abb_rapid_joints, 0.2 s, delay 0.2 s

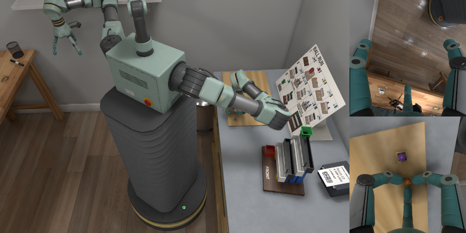R joints 40 59 -67 129 -156 107 126, 330 -278 14, 0 0 -100, 10 99 0, 22, tips 0 -19 132, 16 9 132, -16 10 133. L joints 100 41 73 115 -61 -119 -28, 49 608 279, 0 0 -100, 0 -100 0, 142, tips 0 82 147, 71 -41 147, -71 -41 147. Torso joints 421. Base. Camera -608 -653 1170, 49 42 -77, 58 -81 -7
T_ROB_R: MoveAbsJ [40.3,59.5,-66.6,128.8,-155.7,107.3,126.3], vmax, fine, tool0;
T_ROB_R: g_MoveTo 21.8;
T_ROB_R: Set_thumb [0.0,-19.2,132.4];
T_ROB_R: Set_index [16.0,9.3,132.1];
T_ROB_R: Set_middle [-16.5,9.6,132.7];
T_ROB_L: MoveAbsJ [99.8,41.1,72.5,115.4,-61.1,-119.2,-27.9], vmax, fine, tool0;
T_ROB_L: g_MoveTo 142.1;
T_ROB_L: Set_thumb [0.0,82.0,146.6];
T_ROB_L: Set_index [71.1,-41.1,146.5];
T_ROB_L: Set_middle [-71.1,-41.0,146.5];
Set_torso [421.2];
Set_base [0.0,0.0,0.0];

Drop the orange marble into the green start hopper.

T_ROB_R: MoveAbsJ [40.3,59.5,-66.6,128.8,-155.8,107.3,126.4], vmax, fine, tool0;
T_ROB_R: g_MoveTo 12.0;
T_ROB_R: Set_thumb [0.0,-14.2,132.4];
T_ROB_R: Set_index [12.0,7.2,132.1];
T_ROB_R: Set_middle [-12.5,6.6,132.7];
